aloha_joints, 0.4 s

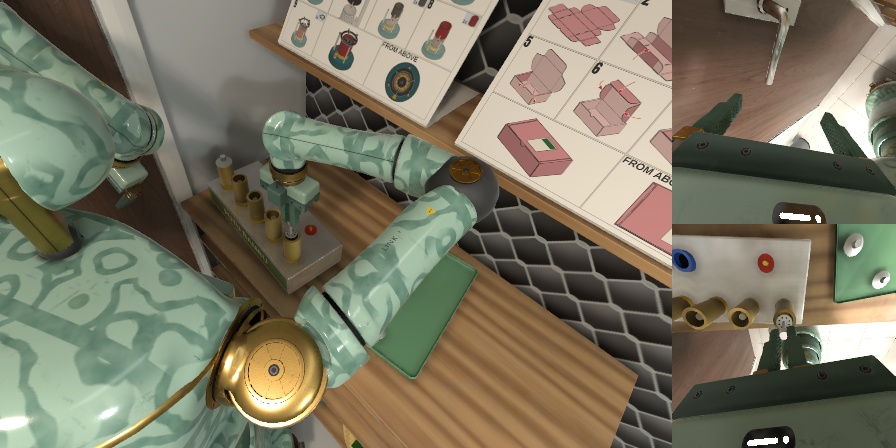R joints 119 32 -102 118 135 -98 129, 406 -104 216, -1 0 -100, -29 -96 0, 10. L joints 159 20 -131 138 155 -108 103, 310 251 283, 2 67 -74, -25 -72 -65, 110. Torso joints 292. Base. Camera -32 -308 772, 63 15 -76, 32 -94 8
[2.768, 0.355, -2.295, 2.410, 2.712, -1.886, 1.805, 1.00, 2.079, 0.560, -1.781, 2.054, 2.349, -1.707, 2.256, 0.10, 0.292, 0.000, 0.000, 0.000]

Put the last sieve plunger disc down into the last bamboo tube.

[2.768, 0.355, -2.295, 2.410, 2.712, -1.886, 1.805, 1.00, 2.069, 0.564, -1.785, 2.058, 2.334, -1.701, 2.255, 0.00, 0.292, 0.000, 0.000, 0.000]
